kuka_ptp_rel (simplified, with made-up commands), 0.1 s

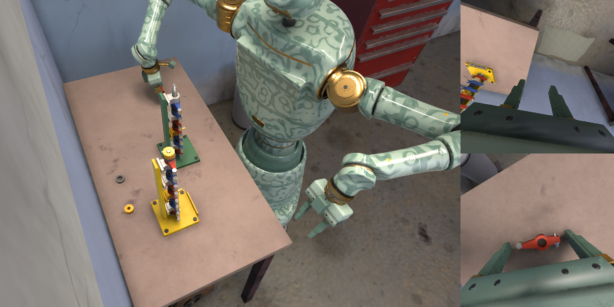R joints 99 91 -120 120 106 -79 80, 298 -414 14, -20 11 -97, 48 88 0, 108. L joints 62 107 -53 136 103 -65 42, 405 401 206, 42 -9 -90, 21 98 0, 48. Torso joints 225. Base. Camera 869 511 1018, -46 -40 -80, -74 67 8

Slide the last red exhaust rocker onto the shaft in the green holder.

R: PTP_REL {A1 0.03, A2 0.04, A3 0.04, A4 0.00, A5 0.09, A6 -0.06, A7 -0.04}
R: GRIP(107.9)
